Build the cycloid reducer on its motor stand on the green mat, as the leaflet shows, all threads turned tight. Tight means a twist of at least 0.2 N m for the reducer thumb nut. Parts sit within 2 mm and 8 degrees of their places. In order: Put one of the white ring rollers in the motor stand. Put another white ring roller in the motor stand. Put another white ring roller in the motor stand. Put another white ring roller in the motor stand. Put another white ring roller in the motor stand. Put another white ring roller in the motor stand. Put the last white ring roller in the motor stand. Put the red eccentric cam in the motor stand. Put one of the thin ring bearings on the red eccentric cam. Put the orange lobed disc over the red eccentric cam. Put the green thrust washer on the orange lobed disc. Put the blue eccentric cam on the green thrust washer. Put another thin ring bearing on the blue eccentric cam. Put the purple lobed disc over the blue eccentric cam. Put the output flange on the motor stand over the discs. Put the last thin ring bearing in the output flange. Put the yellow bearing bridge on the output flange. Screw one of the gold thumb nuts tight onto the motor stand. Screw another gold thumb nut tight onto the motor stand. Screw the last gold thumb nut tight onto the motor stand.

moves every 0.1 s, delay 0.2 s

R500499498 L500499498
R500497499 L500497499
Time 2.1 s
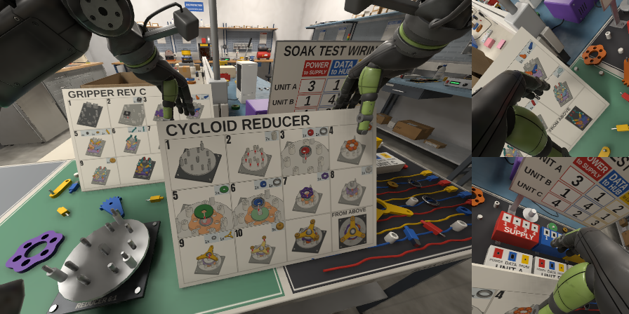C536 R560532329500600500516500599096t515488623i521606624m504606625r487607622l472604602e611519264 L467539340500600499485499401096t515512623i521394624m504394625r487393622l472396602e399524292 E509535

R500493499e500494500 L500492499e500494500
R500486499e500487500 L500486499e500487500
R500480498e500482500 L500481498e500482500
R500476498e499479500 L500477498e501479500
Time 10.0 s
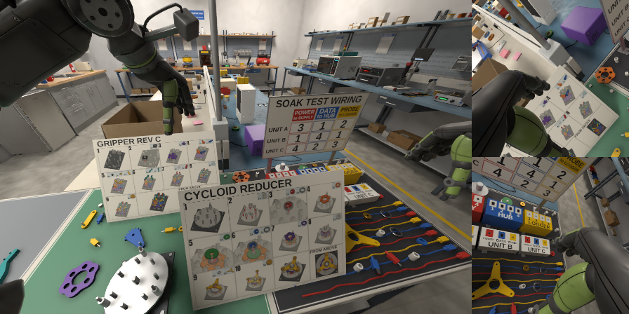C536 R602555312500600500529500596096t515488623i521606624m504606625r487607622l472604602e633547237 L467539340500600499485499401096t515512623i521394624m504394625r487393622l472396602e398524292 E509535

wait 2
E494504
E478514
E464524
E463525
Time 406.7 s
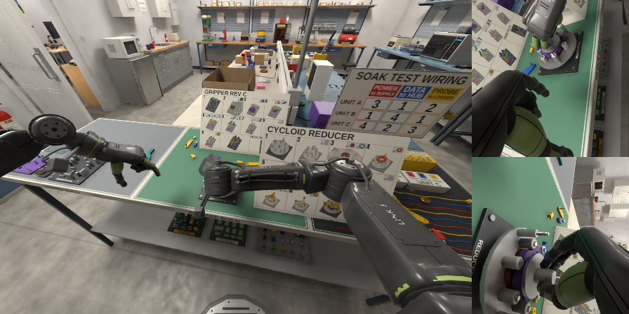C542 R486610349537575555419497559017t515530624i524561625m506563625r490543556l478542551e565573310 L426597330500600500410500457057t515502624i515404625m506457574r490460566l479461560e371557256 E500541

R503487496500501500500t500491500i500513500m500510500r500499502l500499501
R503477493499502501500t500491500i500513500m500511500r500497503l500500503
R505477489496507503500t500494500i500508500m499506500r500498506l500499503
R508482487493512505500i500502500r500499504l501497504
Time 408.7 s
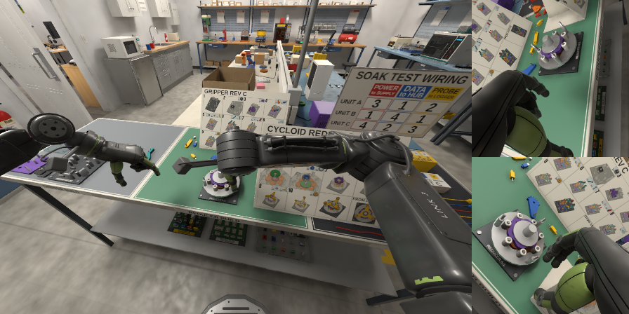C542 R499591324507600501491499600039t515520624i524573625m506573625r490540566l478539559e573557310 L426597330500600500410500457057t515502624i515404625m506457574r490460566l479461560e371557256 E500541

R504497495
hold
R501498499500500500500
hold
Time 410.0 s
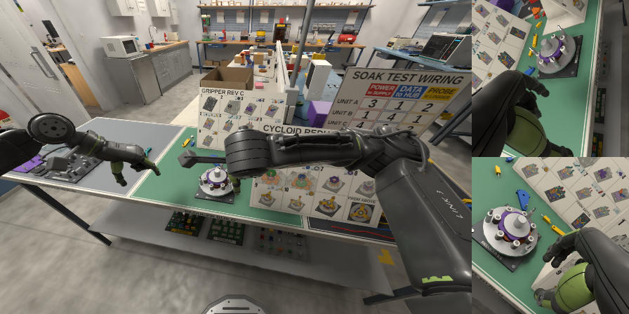C542 R502589321500600500500500600039t515520624i524573625m506573625r490540566l478539559e577552309 L426597330500600500410500457057t515502624i515404625m506457574r490460566l479461560e371556256 E500541

B493462499
B492457499
B492452500
B492448500
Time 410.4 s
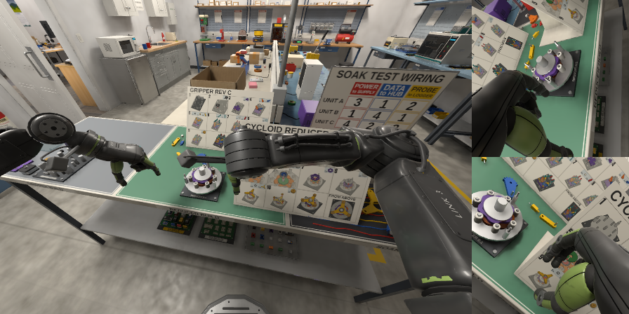C542 R502589321500600500500500600039t515520624i524573625m506573625r490540566l478539559e575552309 L426597330500600500410500457057t515502624i515404625m506457574r490460566l479461560e370556256 E500541

B491444499
B490441499
B490438500
B489435500
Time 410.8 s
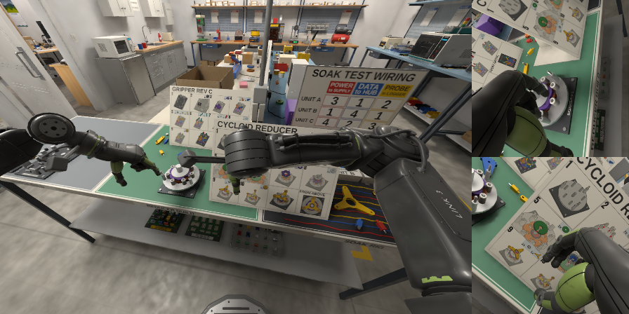C542 R501589321500600500500500600039t515520624i524573625m506573625r490540566l478539559e574552310 L426597330500600500410500457057t515502624i515404625m506457574r490460566l479461560e368556257 E500541

B489433499
B488431499
B488429500
B488429500
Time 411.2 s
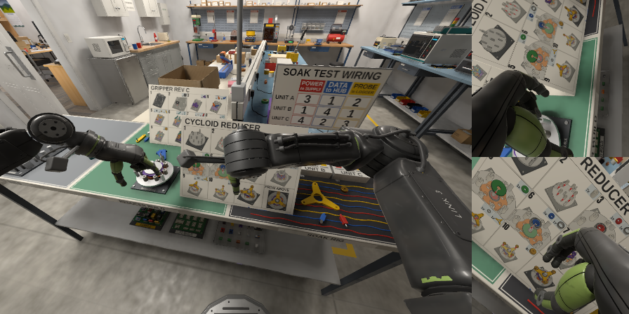C542 R501589321500600500500500600039t515520624i524573625m506573625r490540566l478539559e573552310 L426597330500600500410500457057t515502624i515404625m506457574r490460566l479461560e368557257 E500541

B488428499
B488428499
B488428499
B489429500
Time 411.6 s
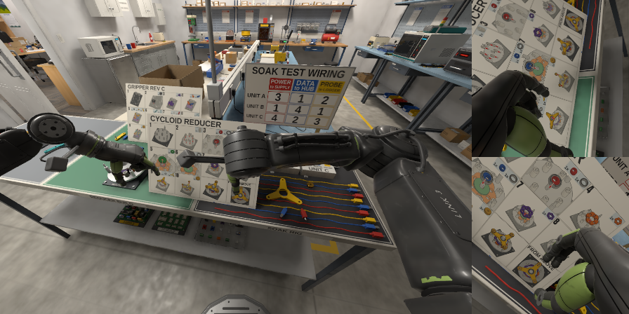C542 R501589321500600500500500600039t515520624i524573625m506573625r490540566l478539559e572552310 L426597330500600500410500457057t515502624i515404625m506457574r490460566l479461560e367557257 E500541

B489430500
B489432499
B489434499
B489438500
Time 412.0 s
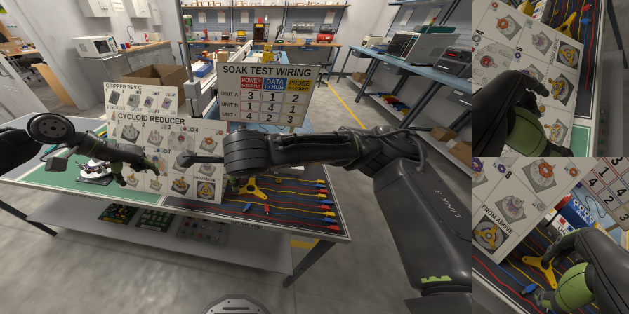C542 R501589321500600500500500600039t515520624i524573625m506573625r490540566l478539559e572552310 L425597330500600500410500457057t515502624i515404625m506457574r490460566l479461560e367557257 E500541

B490440500
B491444499
B491448499
B492453500
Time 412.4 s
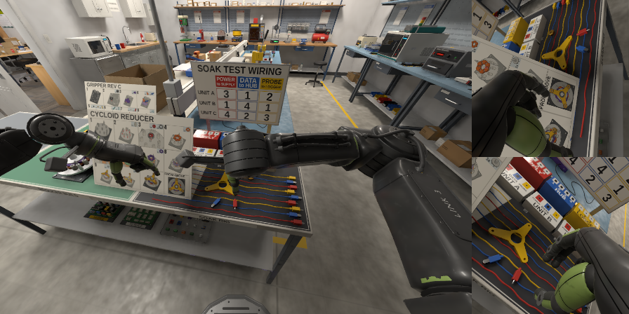C542 R501589321500600500500500600039t515520624i524573625m506573625r490540566l478539559e572552310 L425597331500600500410500457057t515502624i515404625m506457574r490460566l479461560e367557257 E500541

B493456500
B494461500
B494466499
B495471499
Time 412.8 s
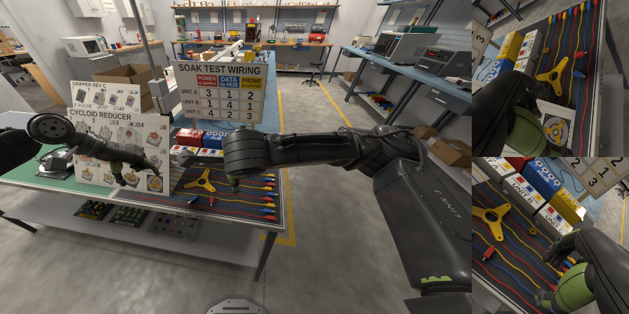C542 R501589321500600500500500600039t515520624i524573625m506573625r490540566l478539559e573552310 L425597331500600500410500457057t515502624i515404625m506457574r490460566l479461560e368557257 E500541

B496477500
B497482500
B498488500
B499494500
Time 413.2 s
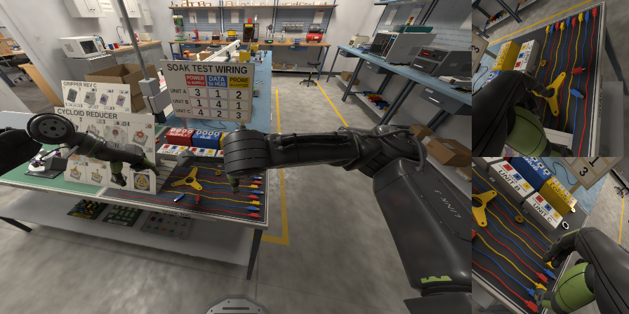C542 R501589321500600500500500600039t515520624i524573625m506573625r490540566l478539559e574552310 L425596331500600500410500457057t515502624i515404625m506457574r490460566l479461560e369557257 E500541

hold
hold
hold
hold
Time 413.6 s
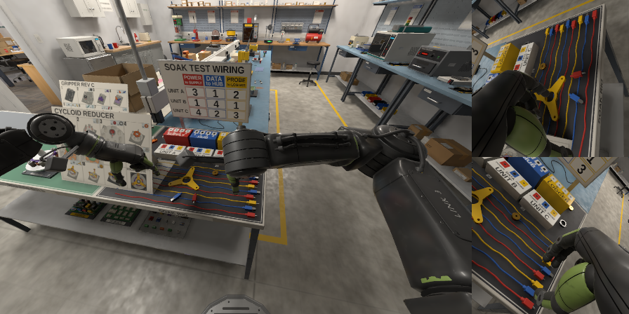C542 R501589321500600500500500600039t515520624i524573625m506573625r490540566l478539559e576552310 L425597331500600500410500457057t515502624i515404625m506457574r490460566l479461560e371557256 E500541

hold
hold
hold
hold
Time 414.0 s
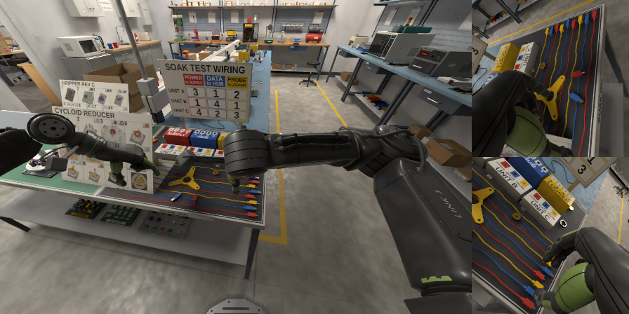C542 R501589321500600500500500600039t515520624i524573625m506573625r490540566l478539559e576552309 L426597330500600500410500457057t515502624i515404625m506457574r490460566l479461560e371557256 E500541

hold
Lt500501500i500499500
Lt500504500i500495500
Lt500508499i500492499
Lt501509499i501492499
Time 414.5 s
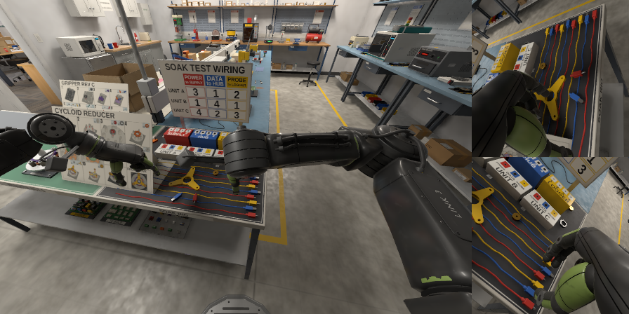C542 R501589321500600500500500600039t515520624i524573625m506573625r490540566l478539559e576552309 L426597330500600500410500457058t515503624i515403625m506457574r490460566l479461560e371557256 E500541

hold
Lt500503499
hold
hold
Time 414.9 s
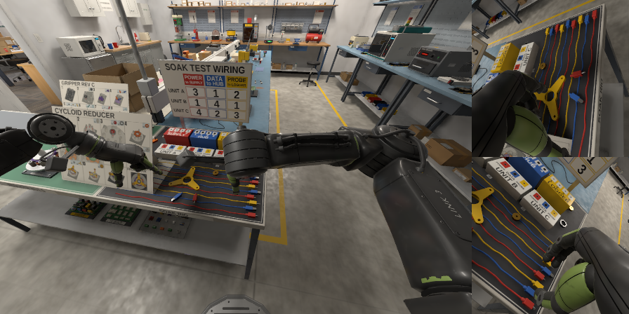C542 R501589321500600500500500600039t515520624i524573625m506573625r490540566l478539559e576552309 L426597330500600500410500457071t516512623i515396624m506457574r490460566l479461560e371557256 E500541

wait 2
Rt500499501i500502501m500499500
Rt500492502i498511502m499489494
Rt500480501i496522501m499475477
Rt500473499i495527498m500472458
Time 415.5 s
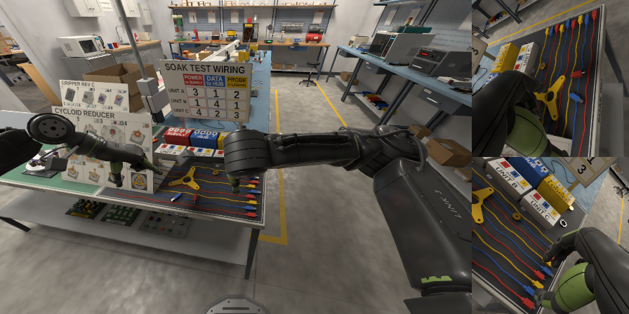C542 R501589321500600500500500600040t515519625i524575626m506573625r490540566l478539559e576552309 L426597330500600500410500457071t515512623i516396624m506457574r490460566l479461560e371557256 E500541

Rt500476497i494521496m499482460
Rt500485497m501494473
Ri496505498
Rm501500495
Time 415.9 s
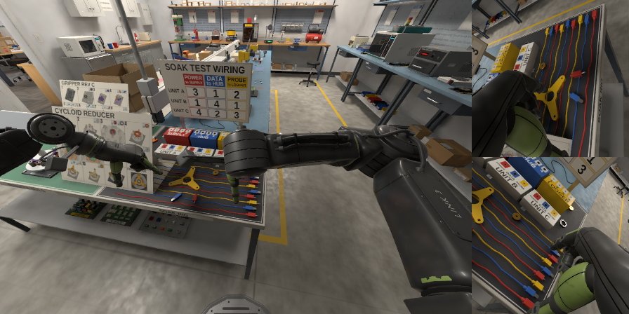C542 R501589321500600500500500600067t515492624i518603625m505543582r490540566l478539559e576552309 L426597330500600500410500457071t515512623i516396624m506457574r490460566l479461560e371557256 E500541

Rm500500498
hold
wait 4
R505502510500501500500t500511501i500490502e507492498 L503500501500496500500t500489502i499505501
R508505523500503500500t500516501i500481498e511491497 L505502503500491500500t500483500i499512501
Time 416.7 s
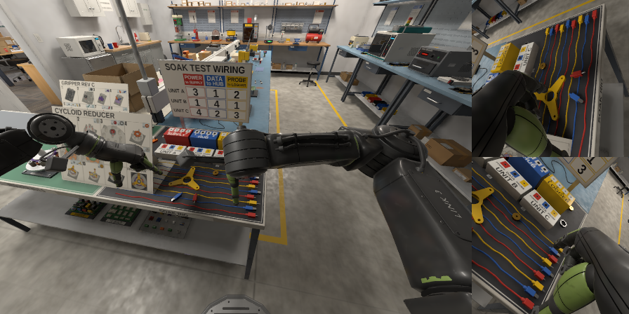C542 R501589321500600500500500600072t515488623i515606623m506543575r490540566l478539559e576552309 L426597330500600500410500457071t515512623i516396624m506457574r490460566l479461560e371557256 E500541

R512507535500504500500t500515499i500483497e511497496 L506504505500487500500t500483498i500512501
R514510542500505500500t500511493i500486488 L507505506500484500500t500488492i500508499
R514510545501505500500t501512486i501489485 L507504506501483500500t501488484i500508490
R514509546501505501500t501511485i500496493 L507503506501483500500t501490486i500510485e500496500
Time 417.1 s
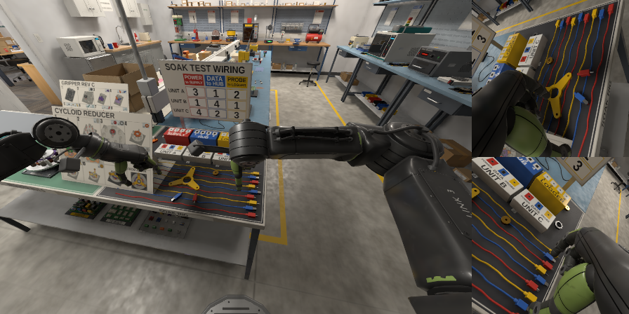C542 R504592333501600499505501600047t515504623i515587622m506543575r490540566l478539559e580549308 L427598332500600499417500444048t515495622i515409626m506457574r490460566l479461560e371556256 E500541

R515512546500505501500t500505491i501497494 L508506506500482500500t500495491i501511483
R515511546501505500500t499502497i500499499e497513502 L508506507501482500500t500496496i501505491
R515512546501506500500t500505500i501493497m500500498r500500499l501500499e493512503 L507506506500483500500t500495498i500503501m500500499r500500499l500500499
R514511546501506500500t500503499i500498499m500500499r500500501l501500500 L507505506500483500500t500498499i500502499m500499500r499500500
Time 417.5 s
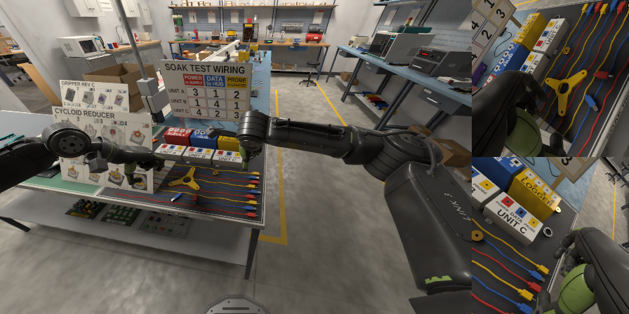C542 R510597354500600499512501599031t516515609i516579610m506543575r490540566l478539559e582554308 L430601336500600500436500424031t516485608i516422610m506457574r490460566l479461560e371557256 E500541

R513512545501505500500t501508498i501493498m500500497r500501498l500500498 L508505506500483500500t500495499i501507496m500500499r500500499
R513514545501505500500t500499498i499502499m500500501r500500501l500500501 L508505506501482500500t500501500i501501497m500500501r500500501
R512522540 L508505506501482500500t500496499i500502498m500500499r500500499
R510530535501502500500 L507505507500483500500t500502500i500497501m500500501r500500501l500500501
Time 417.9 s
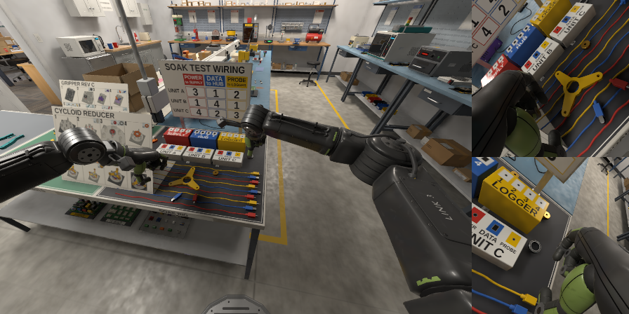C542 R516603375500600499521501598023t516520608i517573608m506544573r490540565l479539559e578558309 L433604339500600500458500409024t516480606i517427607m506456574r490460565l478461559e372557259 E500541

R507534528501502501500i500502500 L508505507500483500500
R504534521t500499500 L508505506500482500500i500498501
R503527514 L508505506500482500500
R502519508 L508505506501482500500
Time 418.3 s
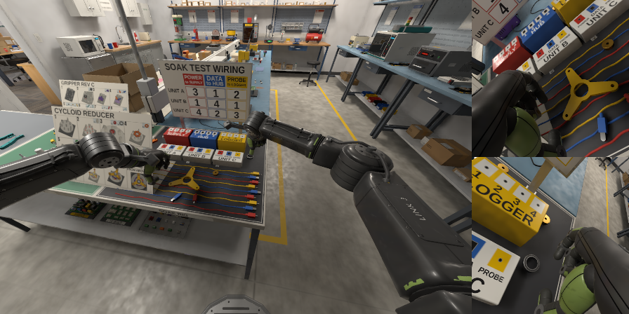C542 R520616389500600499524501597028t516517607i516577607m506543574r490540566l479539560e570564310 L436607342500600500483500401026t516481606i517424608m506456574r490460566l478461560e375558265 E500541

R501509503 L507505506501483500500
L508505506500483500500e513500521
L508505507500482500500
R501499499 L507507507500483500500
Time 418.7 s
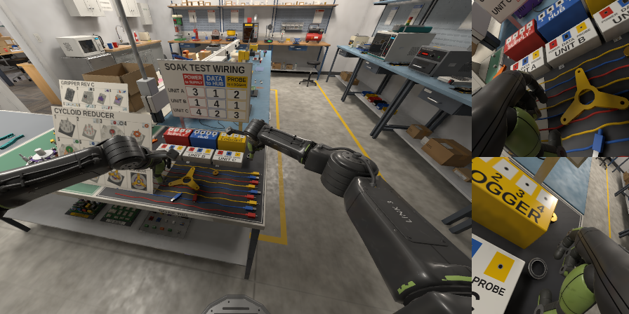C542 R520623393500600500524501597029t516517607i516577607m506543574r490540566l479539560e565569310 L438610345500600501510500400027t516482606i517424608m506456575r490460566l478461560e379560273 E500541

L507518508499487500500
L506528510500491500500
L504526508500495501500
L502519504
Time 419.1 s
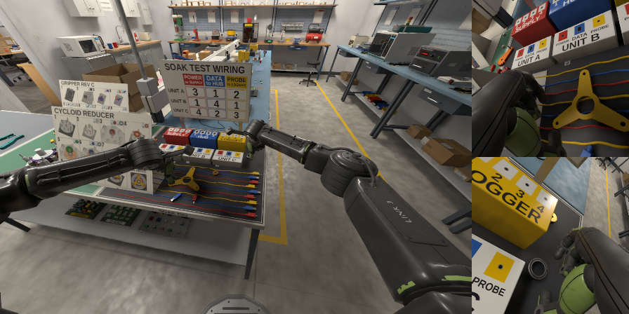C542 R520623393500600500524500597029t516517607i516577607m506543574r490540566l479539560e565569310 L441616349500600500532500405027t516482606i517424608m506456575r490460566l478461560e385562281 E500541

L501509501
L501502499
L501499499
hold
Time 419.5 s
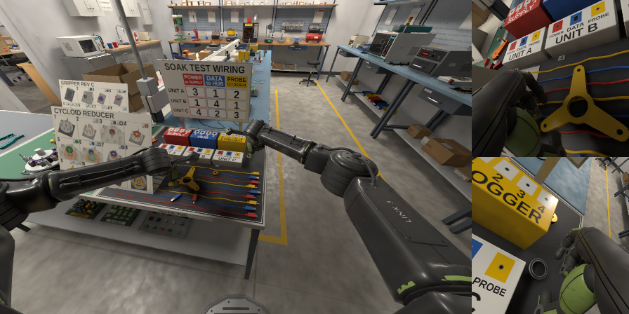C542 R520623393500600500524500597029t516517607i516577607m506543574r490540566l479539560e565569310 L441624352500600500535500406027t516482606i517424608m506456575r490460566l478461560e388566284 E500541

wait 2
L502499499
hold
L502498499
hold
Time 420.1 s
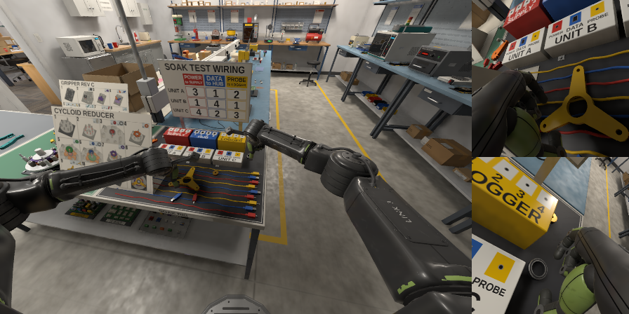C542 R520623393500600500524500597029t516517607i516577607m506543574r490540566l479539560e565569310 L442624352500600500535500406027t516482606i517424608m506456575r490460566l478461560e388566284 E500541

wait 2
R499505502
R498512506
R498517507
R499517505
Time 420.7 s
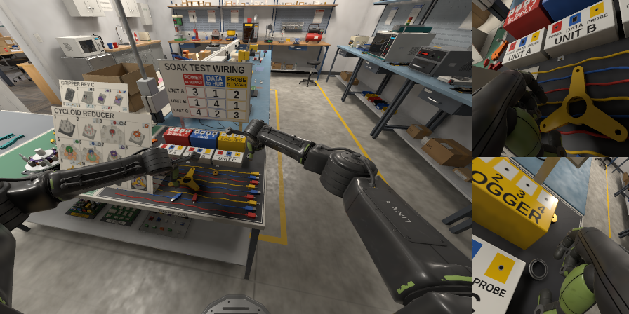C542 R520624394500600500524500597029t516517607i516577607m506543574r490540566l479539560e564570310 L442624352500600500535500406027t516482606i517424608m506456575r490460566l478461560e388566284 E500541

R500514502e489504500
R501509500
R501505498
hold
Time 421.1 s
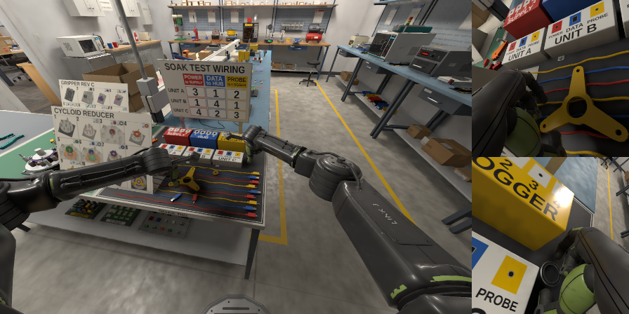C542 R519631397500600500524500597029t516517607i516577607m506543574r490540566l479539560e559572310 L442624352500600500535500406027t516482606i517424608m506456575r490460566l478461560e388566284 E500541

hold
R501503497t501506500i500496501
R500500497
hold
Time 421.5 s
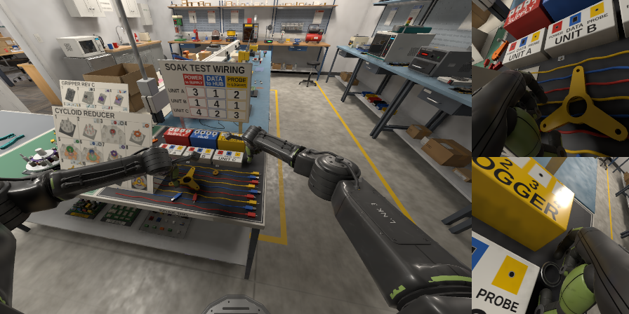C542 R519631397499600500524500597028t515517607i516577607m506543574r490540566l479539560e558572311 L442623352500600500535500406027t516482606i517424608m506456575r490460566l478461560e388566285 E500541

Ri501495501
hold
Rt500499500i500495501
Rt500495499i500495500
